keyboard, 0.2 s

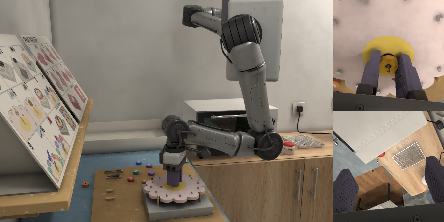R 451 54 1896, 0 100 0, 27 0 96, 94. L 23 449 1010, 0 100 0, -29 0 -96, 25. Base. Camera 542, 0 21 98, 100 1 0

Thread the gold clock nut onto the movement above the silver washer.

L> d1 f2 x10
